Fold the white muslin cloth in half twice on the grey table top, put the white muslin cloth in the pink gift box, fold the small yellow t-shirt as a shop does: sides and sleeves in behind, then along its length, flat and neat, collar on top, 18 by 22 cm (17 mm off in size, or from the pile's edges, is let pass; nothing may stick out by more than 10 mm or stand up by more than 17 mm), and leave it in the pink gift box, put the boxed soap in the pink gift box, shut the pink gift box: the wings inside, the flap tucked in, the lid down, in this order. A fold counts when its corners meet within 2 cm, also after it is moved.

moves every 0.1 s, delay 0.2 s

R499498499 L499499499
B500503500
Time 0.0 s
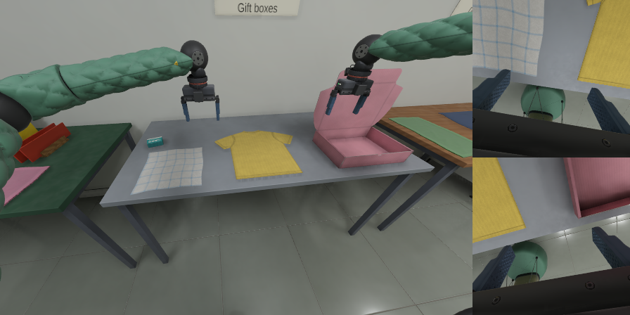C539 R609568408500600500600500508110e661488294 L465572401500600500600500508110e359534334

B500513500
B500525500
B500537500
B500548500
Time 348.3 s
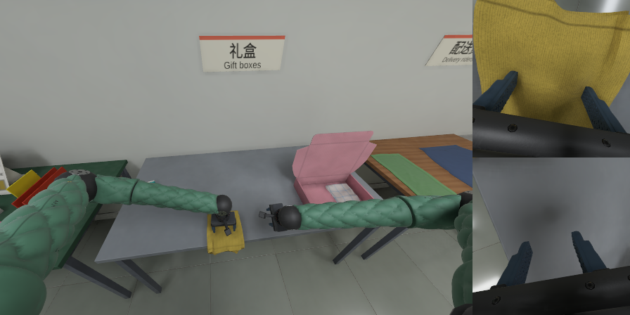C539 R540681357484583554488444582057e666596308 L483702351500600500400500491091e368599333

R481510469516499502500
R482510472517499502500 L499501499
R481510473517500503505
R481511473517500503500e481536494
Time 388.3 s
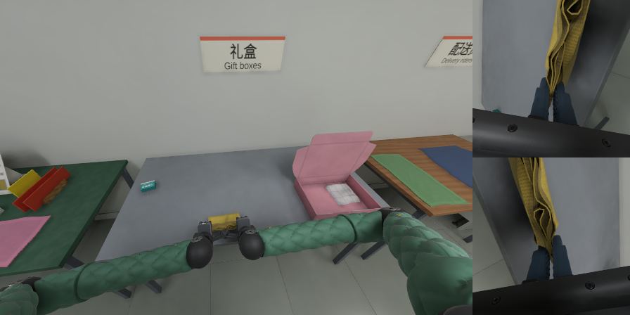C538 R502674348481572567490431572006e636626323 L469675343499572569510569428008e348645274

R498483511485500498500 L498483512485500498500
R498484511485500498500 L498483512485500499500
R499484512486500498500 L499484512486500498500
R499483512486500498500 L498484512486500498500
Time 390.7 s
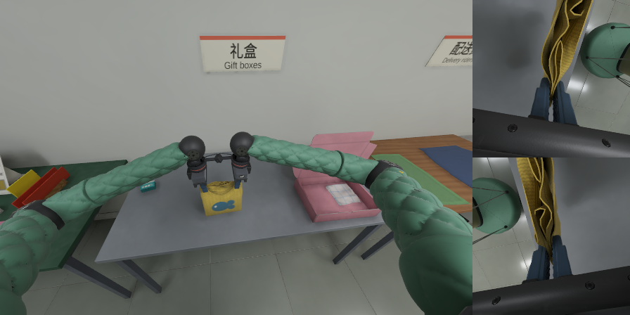C539 R499632365491600499486500599006e627598345 L466633361509600501514500401007e350611312

hold
hold
hold
hold
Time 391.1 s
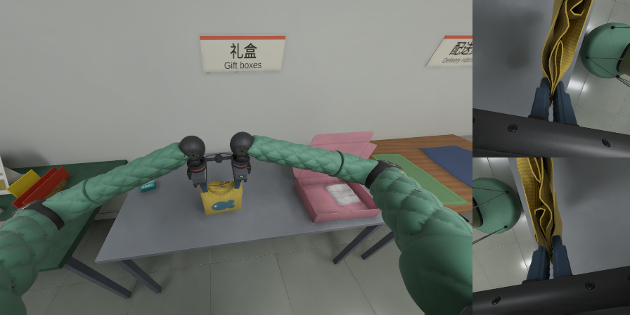C539 R499632365491600499486500599006e627598345 L466633361509600501514500401007e350611312

hold
B500496500
B500490500
B500484500
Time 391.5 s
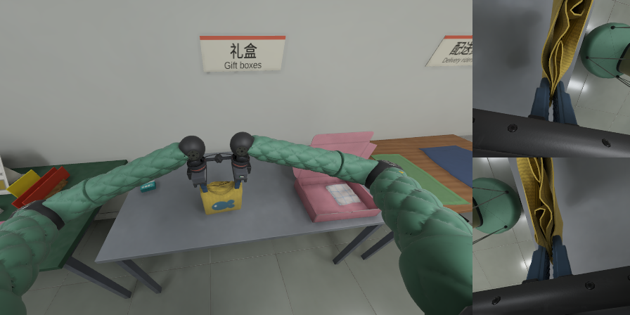C539 R499632365491600499486500599006e627598345 L466633361509600501514500401007e351611312

B500478500
B500472500
B500466500
B501461500
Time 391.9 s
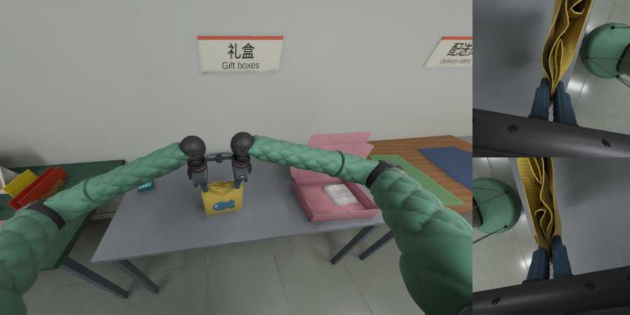C539 R500632365491600499486500599006e630598345 L467633361509600501514500401007e354611312

B501457500
B500451499
L501499499 B500447499
B500445500
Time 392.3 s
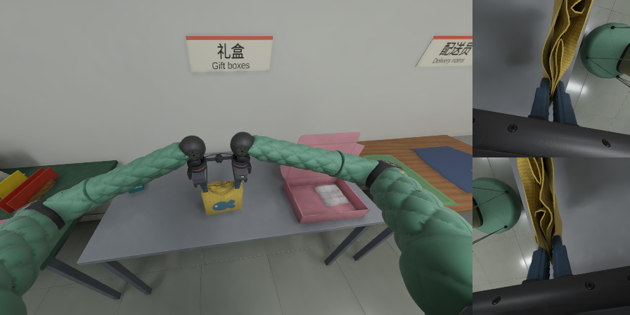C539 R500632365491600499486500599006e631598345 L467633361509600501514500401007e354611312

B500440500
B500439499
B501437499
B501435499
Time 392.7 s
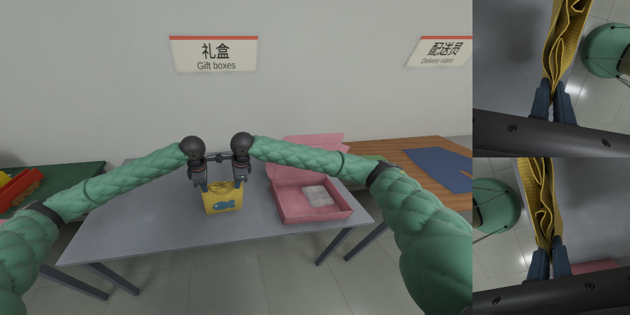C539 R500632365491600499486500599006e630598345 L467633361509600501514500401007e354611312

B501434500
B500434499
B500435499
B500435499
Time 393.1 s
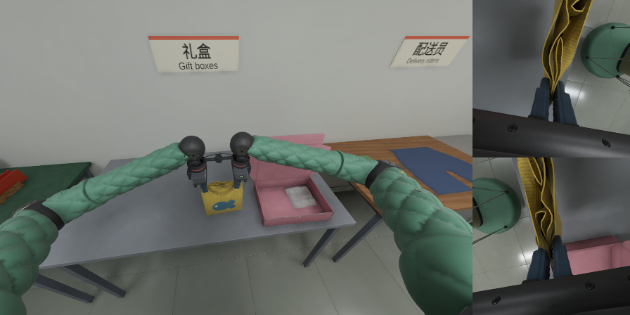C539 R499632365491600499486500599006e630598345 L466633361509600501514500401007e354611312

B501436500
B500439500
B500441499
B500444499
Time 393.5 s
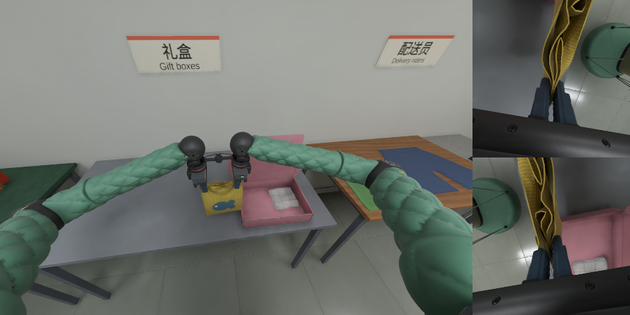C539 R499632365491600499486499599006e629598345 L466633361508600501514500401007e353611312

B501448499
B501452500
B500456500
B500461500
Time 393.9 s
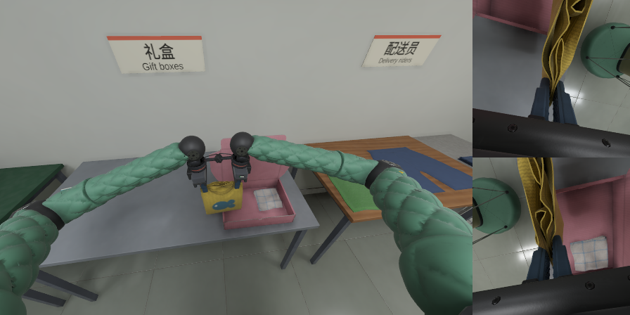C539 R499632365490600499486500599006e628598345 L466633361508600501514500401007e352611312

B500467499
B500472499
B500479500
B500484500
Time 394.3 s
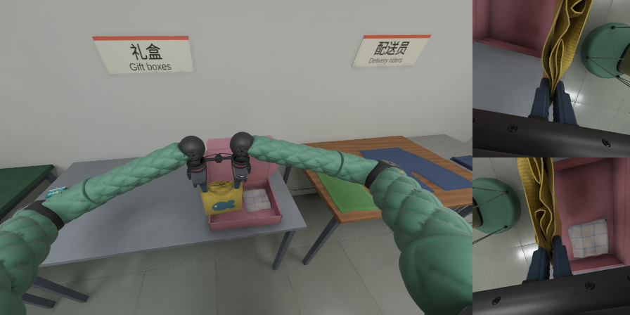C539 R499632365491600499486500599006e627598345 L466633360508600501514500401007e350611311

B500490500
hold
hold
hold
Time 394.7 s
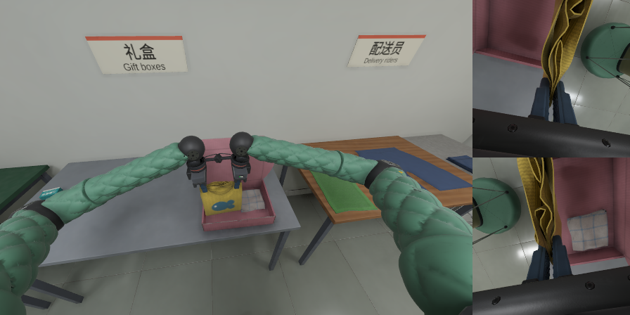C539 R499632365491600499486500599006e626598345 L466633361508600501514500401007e349611311

hold
hold
hold
hold
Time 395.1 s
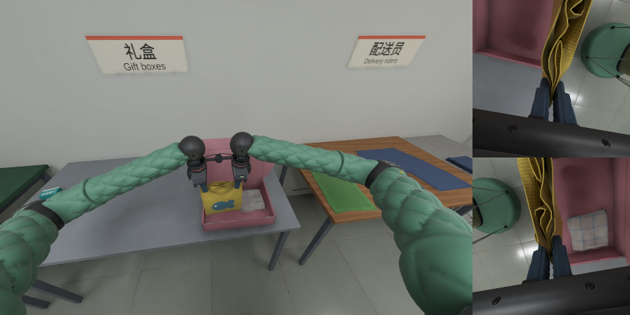C539 R499632365491600499486500599006e627598345 L466633361509600501514500401007e351611312

hold
R500504499 L500503500
R500509500 L500508501
R501514501500501500500 L500513501500501500500
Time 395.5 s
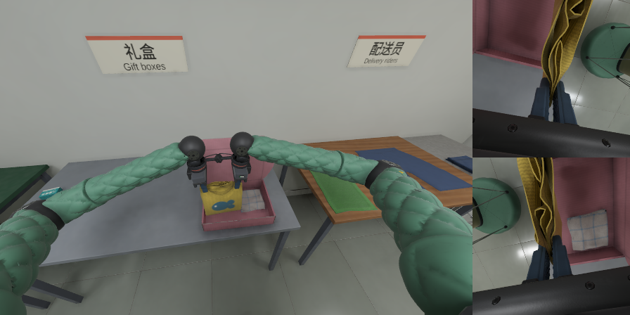C539 R499632365491600499486500599006e627598345 L466633361508600501514500401007e350611312

R501517501 L501516501
R501520500500501499500 L501519501500501500500
R500520500499501499500 L501518500500501500500
R500519500 L500518500
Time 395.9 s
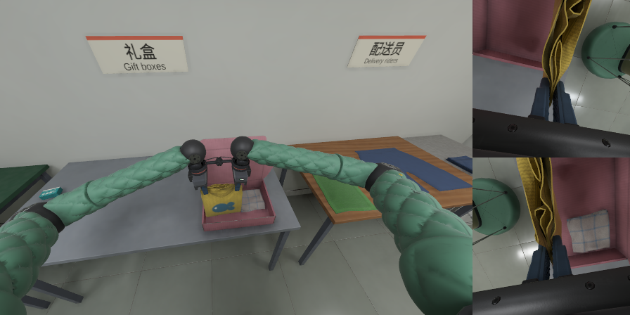C539 R499638366491600499487499599006e627601344 L466639362508600501513500401007e350613310

R500518499 L500518499500501500500
R500519498 L500519498
R500519497 L500519498
R500519497 L499519497
